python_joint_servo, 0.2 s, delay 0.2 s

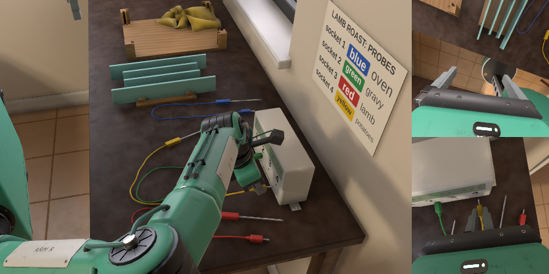R joints 128 38 -125 105 91 -66 73, 648 -218 50, 42 -7 -90, -17 -98 0, 12. L joints 168 63 -125 108 132 -115 44, 372 383 287, 0 0 -100, 0 -100 0, 110. Torso joints 418. Camera 311 -709 748, 28 68 -68, 92 -39 0
right.servo_j([2.229, 0.671, -2.174, 1.838, 1.588, -1.144, 1.276])
right.gripper.move(0.012)
left.servo_j([2.932, 1.102, -2.184, 1.884, 2.303, -2.013, 0.767])
left.gripper.move(0.110)
torso.move(0.418)

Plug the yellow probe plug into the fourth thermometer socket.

right.servo_j([2.223, 0.669, -2.171, 1.826, 1.588, -1.143, 1.268])
right.gripper.move(0.000)
